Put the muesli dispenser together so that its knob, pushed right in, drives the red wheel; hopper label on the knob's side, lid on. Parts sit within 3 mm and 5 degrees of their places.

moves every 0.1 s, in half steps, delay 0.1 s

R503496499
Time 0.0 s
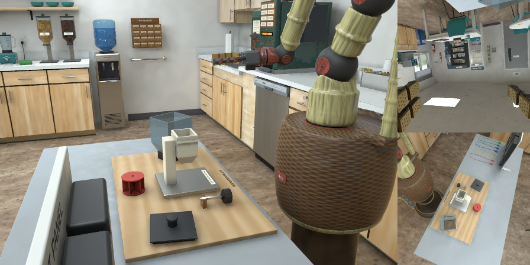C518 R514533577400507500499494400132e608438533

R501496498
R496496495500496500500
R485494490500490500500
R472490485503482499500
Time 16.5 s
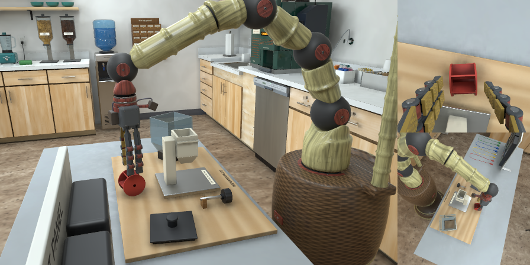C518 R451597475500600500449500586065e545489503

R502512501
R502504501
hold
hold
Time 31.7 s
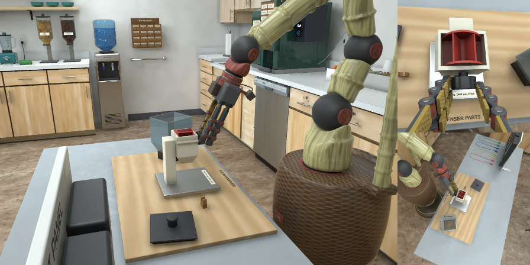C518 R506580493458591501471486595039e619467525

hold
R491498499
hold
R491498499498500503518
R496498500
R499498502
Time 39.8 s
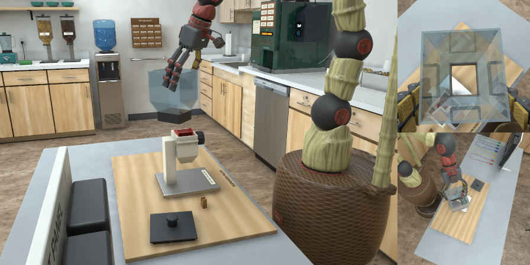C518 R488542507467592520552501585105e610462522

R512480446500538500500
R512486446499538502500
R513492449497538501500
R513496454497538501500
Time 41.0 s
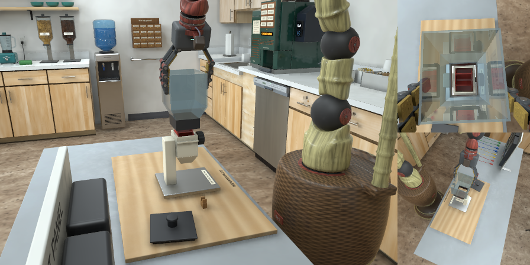C518 R493541483487593535595501531105e592464511

R502496501500500500500
hold
hold
R501498503501500498500
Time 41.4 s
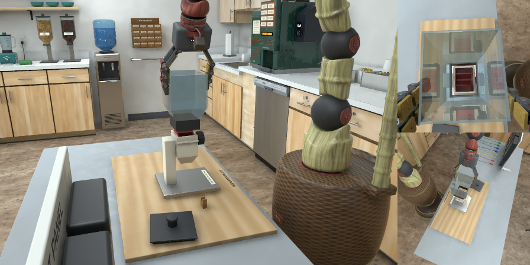C518 R493541483487593535595501531105e592464511

R501502503
R500508504501502498500
R500512504
R498512503
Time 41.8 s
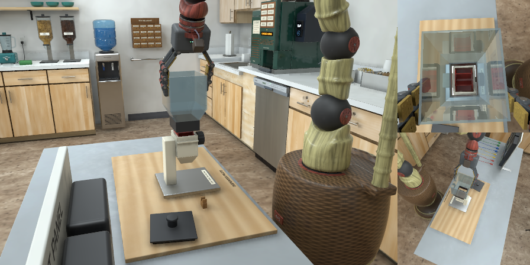C518 R493542483488593536595500530105e591465510

R499512502
R501512503500500500500
R503512502
R503512502
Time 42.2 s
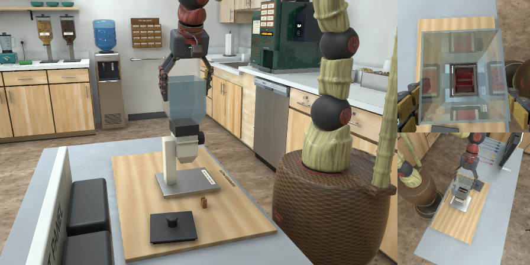C518 R492546483489593536595500530105e590465510

R503512502
R501508503
R501504503
hold
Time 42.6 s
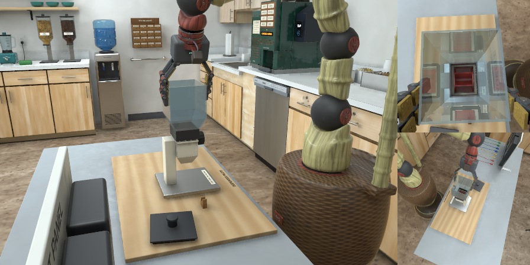C518 R492549483489593536595500530105e589466509

hold
hold
hold
R501498506
hold
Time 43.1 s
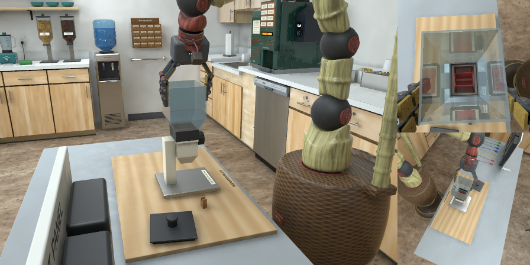C518 R492549483489593536595500530105e589466509

R501498506
R501498506
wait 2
R501498506501500498527
R501496506
hold
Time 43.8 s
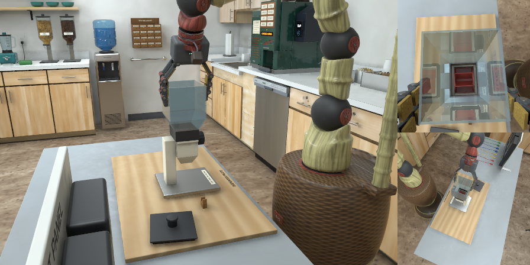C518 R492549483489593536595500530105e589466509

R502496504500500500500
hold
R502496504
hold
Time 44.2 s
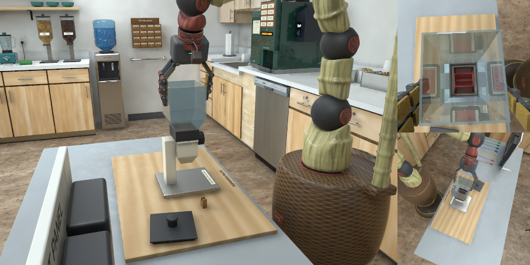C518 R492549483489593536595500530112e589466510

hold
hold
hold
R502488501
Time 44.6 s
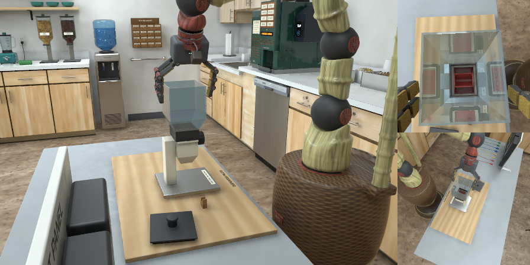C518 R492549483489593536595500530132e589466510

R503476499
R503456495
R505444492
R508440484498494499500
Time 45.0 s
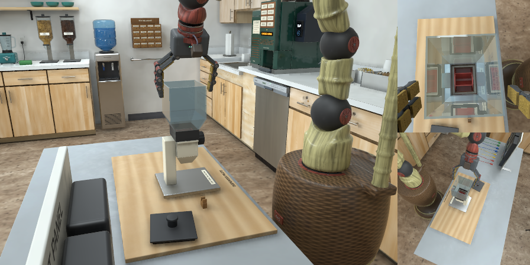C518 R492543482489593536595500530132e590465510

R513448480497486498500
R517468468497476498500
R524492458495468497460
R527518446495462497460
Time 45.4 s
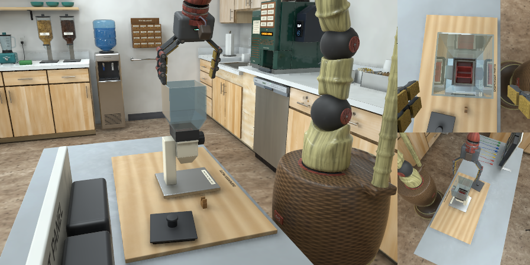C518 R495535476486593533591499541132e593464510

R525534442495460497460
R521550440495460497500
R513558442495460497500
R506564445494460498460
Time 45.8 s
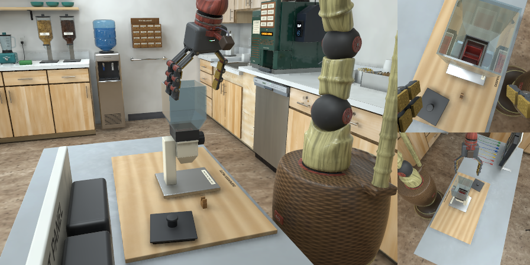C518 R500543464480595526576498565127e596464510

R498566447496460500460
R494570449494460501460
R490572449496460502460
R486572451496460502460
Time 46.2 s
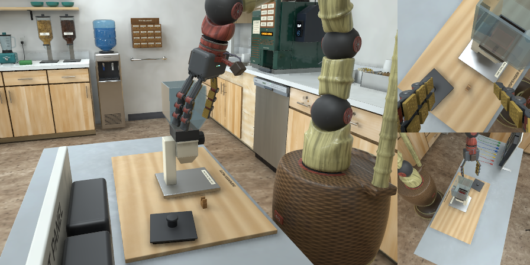C518 R499558453474595517554500584093e594465507

R484572450498460503460
R483574452500460504467
R482574453498460506500
R480572452498458506500
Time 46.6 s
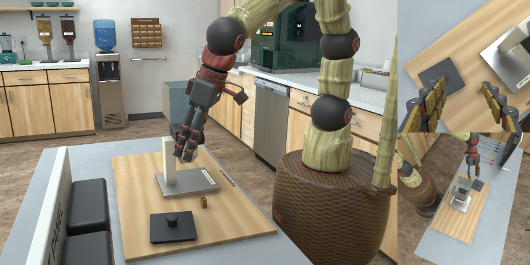C518 R496573442469595509529500596056e590468502

R479574454500458507500
R479572454500462507500
R482568458500464507500
R484550469500472507500
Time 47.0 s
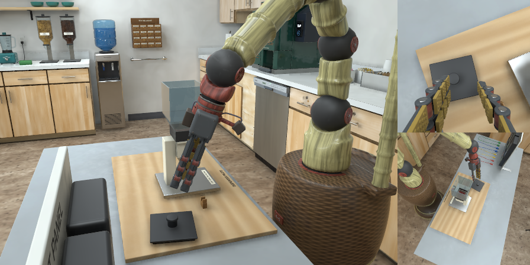C518 R492589432464593500501500600046e584472496

R490532482500482504500
R495510492498492503500
hold
R501496503
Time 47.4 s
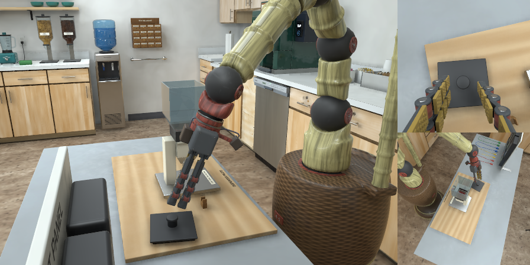C518 R490595427461592496490500599046e581475492

hold
R501500503
R502506501
R502516501
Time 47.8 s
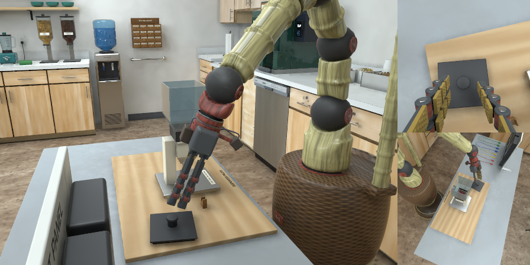C518 R490595428461592496490500599046e581475492

R500534500
R498548499499498502500
R496550500
R493538500499500502472
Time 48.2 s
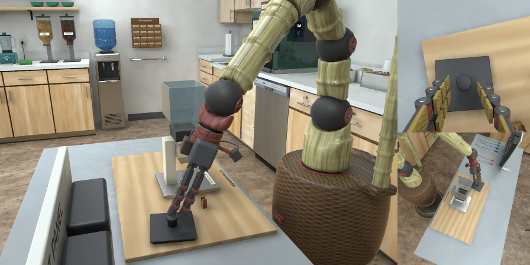C518 R489604427461592496489500599046e578478490

R494524501
R497510501
R501500503
hold
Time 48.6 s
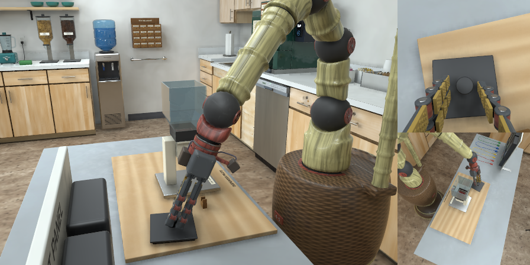C518 R488609427461592496489500599046e575480487

hold
hold
hold
hold
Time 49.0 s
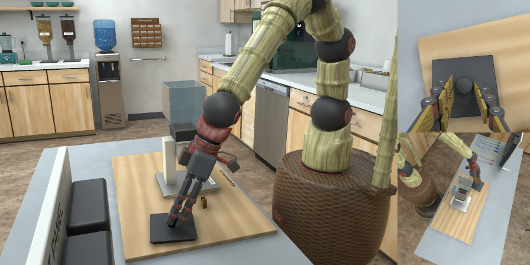C518 R488609427461592496489500599031e575480487

hold
hold
hold
hold
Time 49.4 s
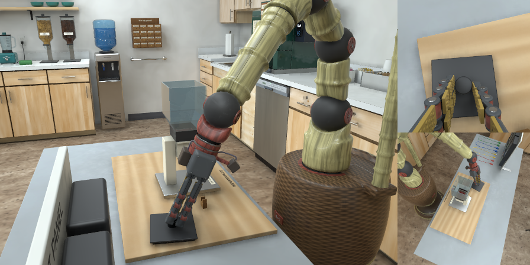C518 R488609427461592496489500599028e575480487

R502494501
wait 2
R501496503
hold
R501490503
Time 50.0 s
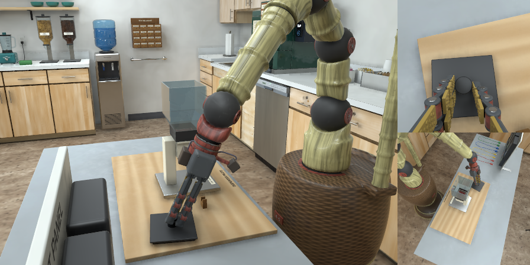C518 R488608427461592496489500599028e575480487

R502480504
R504458505500498500500
R504432509
R506406513498498499500
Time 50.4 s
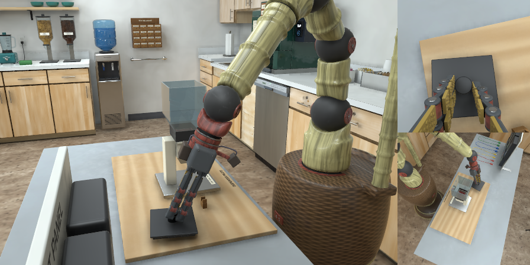C518 R488603427461592495488500599028e577479489

R508392521501498498500
R510386525501496498500
R511386528
R512388529501498498500
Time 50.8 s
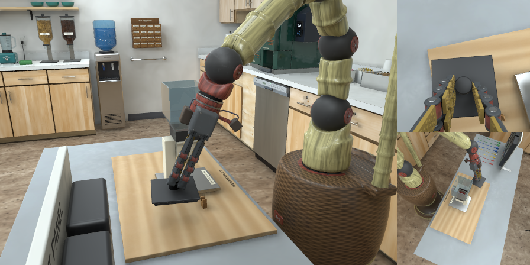C518 R490582431461592494486500599028e585472497

R511388531501496498500
R510388532
R510390537501498498500
R512392541501498498500
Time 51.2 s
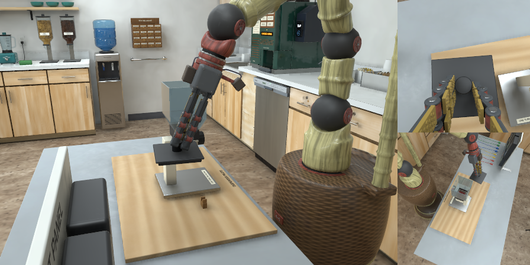C518 R492560437462592494484500599028e593466506

R510390544501496498500
R509392550
R508396555501496498500
R506406565
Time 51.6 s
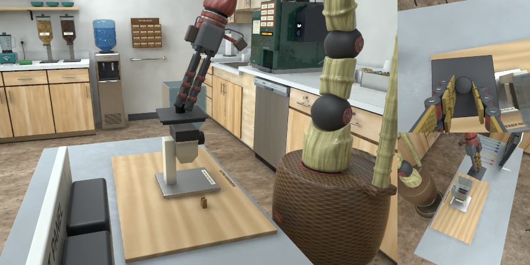C518 R494539446463593493482500598028e601463513

R504416576501496498500
R500436590
R495456601501496498500
R493476609
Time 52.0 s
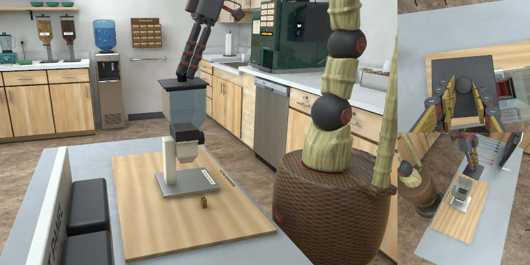C518 R494524462465593492479500598028e608461520

R490490614503496499500
R491496605503496499500
R493500590
R495502565503498499500
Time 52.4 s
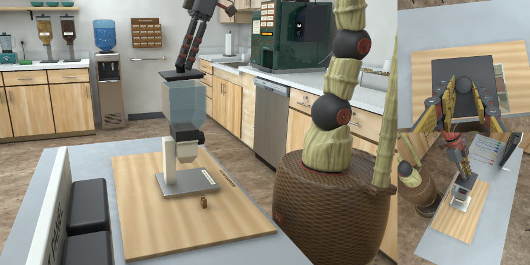C518 R492523483466594491476500597028e614461523

R498504537
R500502514
R501500503500500500500
hold
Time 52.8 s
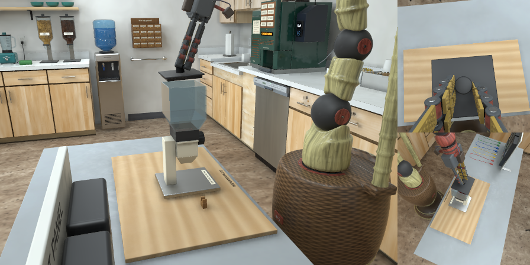C518 R491524490466594492475499597028e615461523

hold
R502496504
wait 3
R502498504
hold
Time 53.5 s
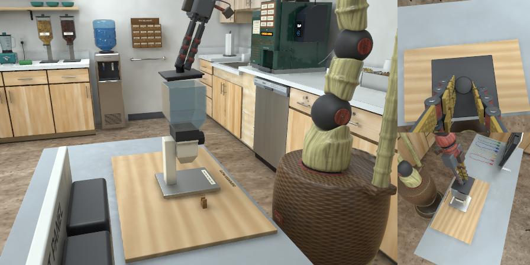C518 R491524490466594492475500597028e615461523

hold
hold
R505498503499500502500
R508504503497498505500
R512510503496498507500
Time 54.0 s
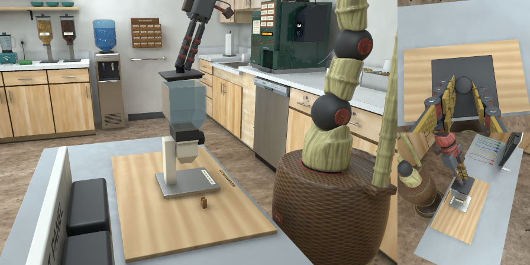C518 R491524490466594492475500597028e615461523

R514514504496498507500
R511514505
R505512503
R501512503500500500500
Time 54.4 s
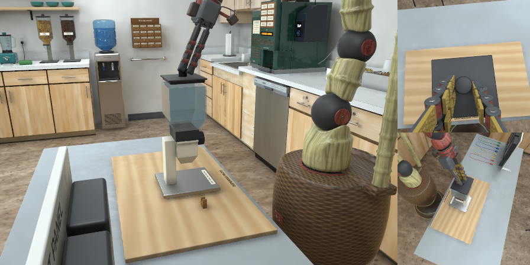C518 R493527490462592489474501596028e620462524

R499514502
R502514504
R503512502
R502512504
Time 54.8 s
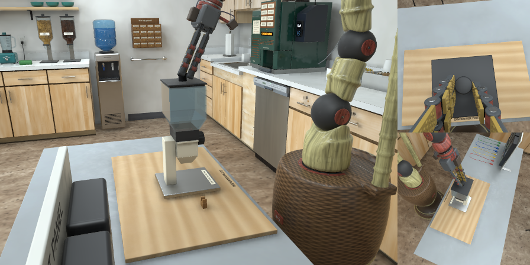C518 R493530490462592489474501596028e620462524

R502510504500500500500
R502510504
hold
hold
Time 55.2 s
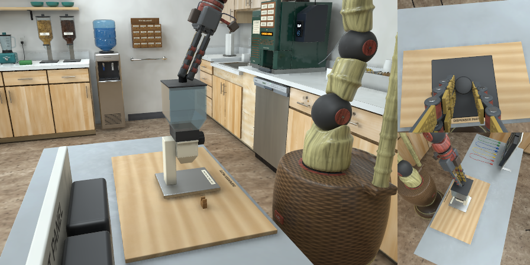C518 R493531490461591489474500596028e621462525

R502504504499500497524
R502498504
R502496504
R503494502
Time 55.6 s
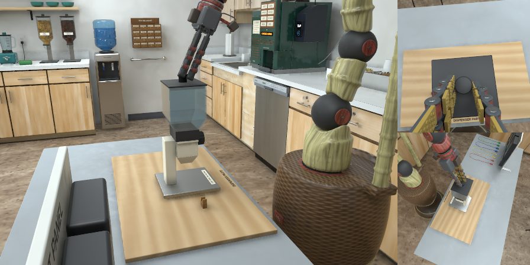C518 R493531490462592489474500596029e620462525

R505488503
R511480505
R521466508
R533452511
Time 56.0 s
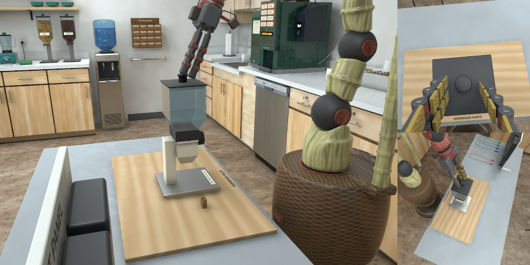C518 R494529490462592489474501596052e621462525

R547440515
R557434519
R561436519
R557442519
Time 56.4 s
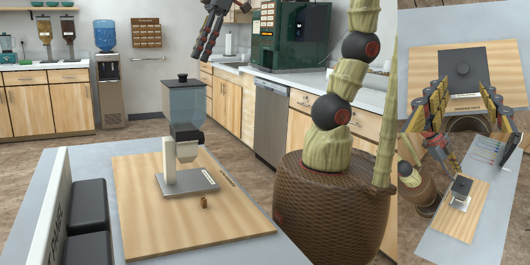C518 R504517493462592489474501596052e630462527

R543458515
R527472510
R513486506
hold
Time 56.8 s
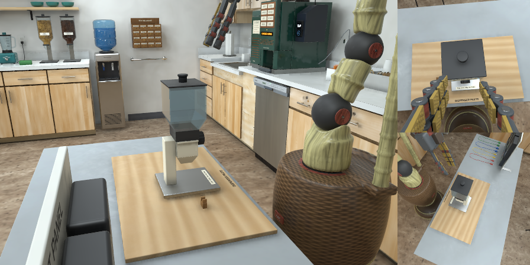C518 R512509495462592489474501596052e637463529

hold
hold
hold
hold
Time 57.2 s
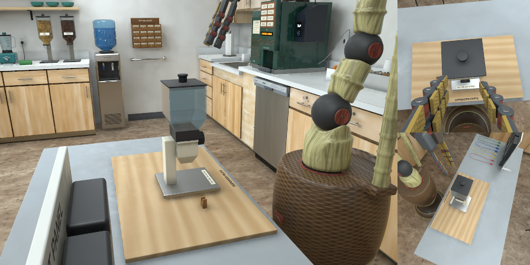C518 R512509495462592489474501596052e637463529

hold
hold
hold
hold
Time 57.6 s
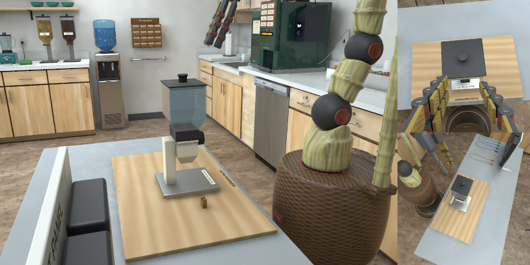C518 R512509495462592489474501596052e637463529

done
